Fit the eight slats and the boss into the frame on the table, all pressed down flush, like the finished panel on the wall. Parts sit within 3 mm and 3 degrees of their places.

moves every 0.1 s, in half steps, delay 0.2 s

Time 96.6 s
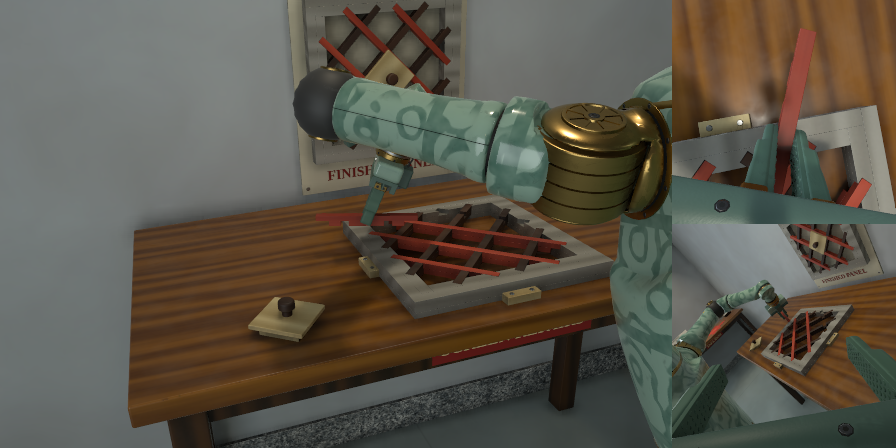C523 R696538474405515526530539587110e741589419 L511602506463593505513500599013e497534444

L602502542501520498500
L600504541501520498500
L602502542501520498500
L601502544500520500500
L601502544500520500500
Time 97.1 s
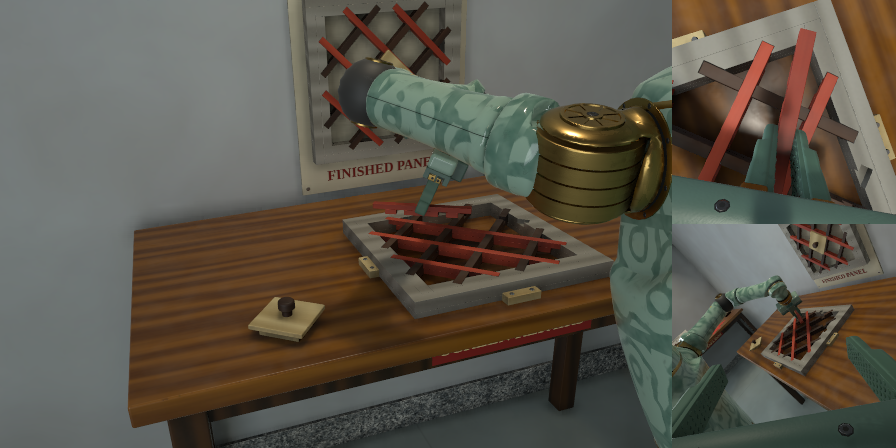C523 R696538474405515526530539587110e741589419 L537603516464593511530500595013e512535459

L598502540500518500500
L582502532503516499500
L561500525503512499500
L533500514
L512498503500502500500
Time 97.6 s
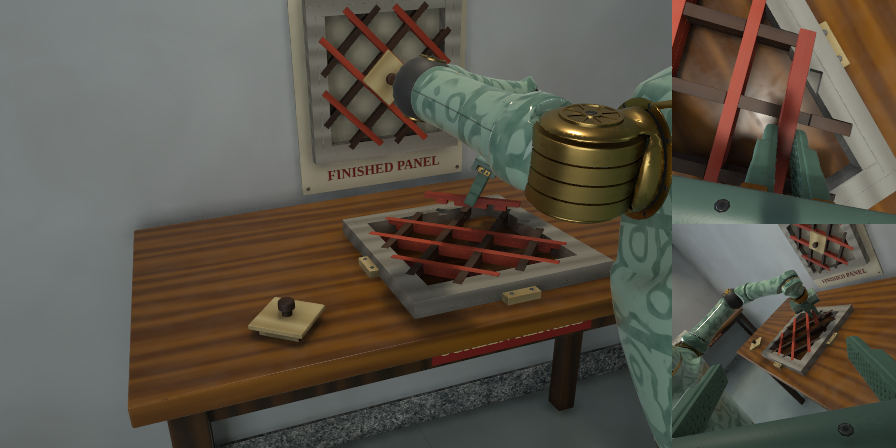C523 R697538475405515526530540587110e741589419 L562604526466593516545500589013e530537468

hold
hold
hold
hold
L498516499499500497500
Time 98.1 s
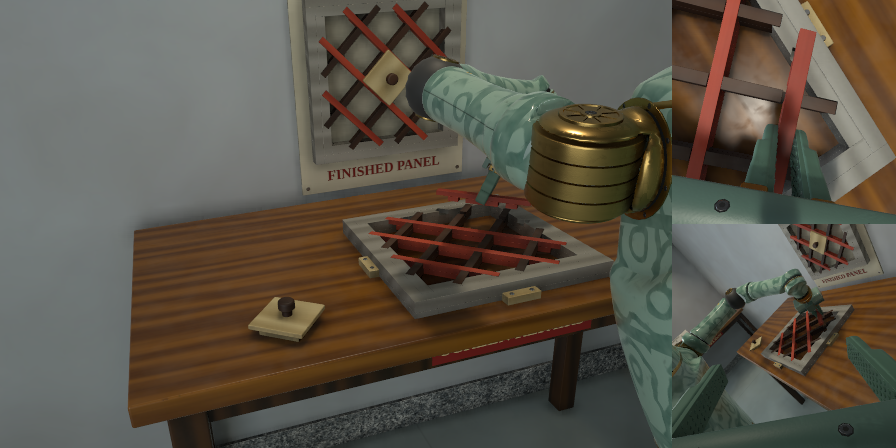C523 R696538474405515526530539587110e741589419 L564604527467593517546500589013e532537469

L498532499498500495500
L498532499
L498522499
L499512497
L500506496
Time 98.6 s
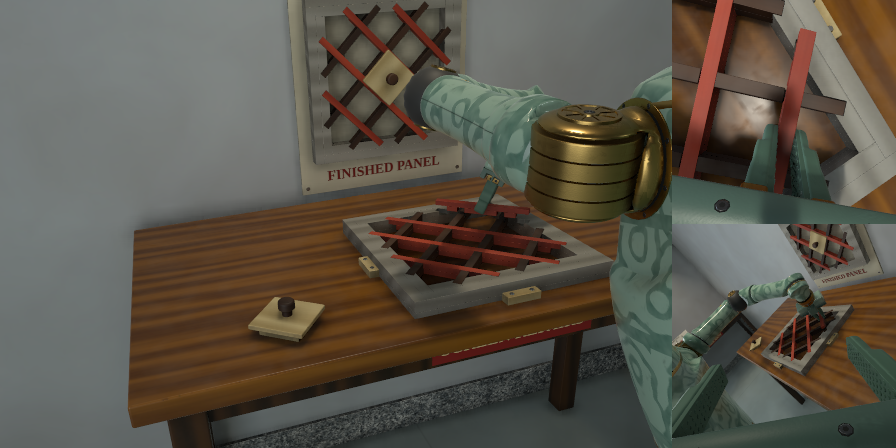C523 R696538475405515526530540587110e741589419 L564610528469594516546500589013e531541469

L504504497
L505506498
L504508502
L500508504
L496506503
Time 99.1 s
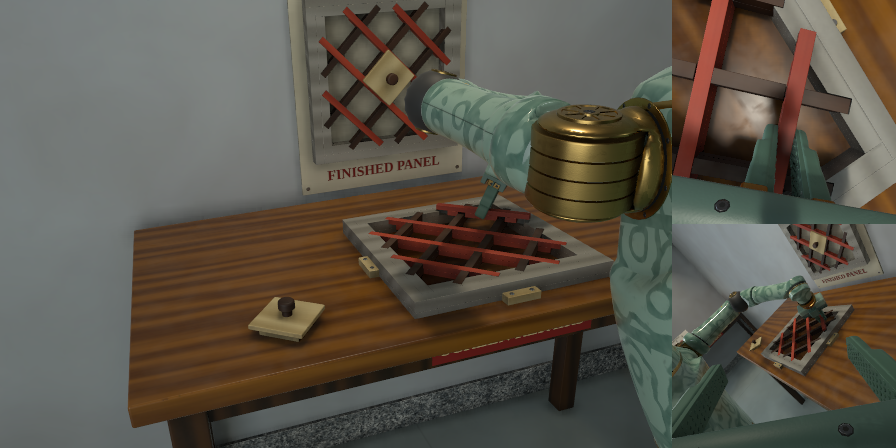C523 R696538474405515526530539587110e741589419 L565612527469594516546500589013e532542469

L496504500
L495504496
L498504495
L502504496
L505504498
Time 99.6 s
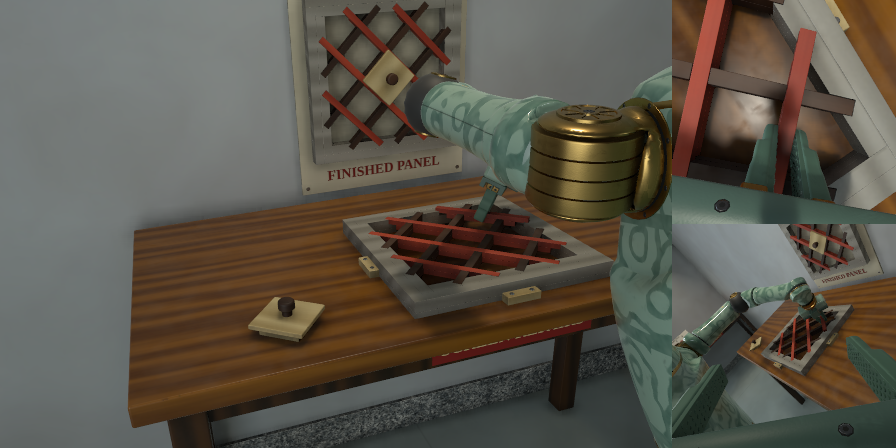C523 R696538475405515526530540587110e741589419 L564613527469594516546500589013e531543469

L504504502
L501504503502500501500
L497504501501500503500
L496504500501500503500
L498504499
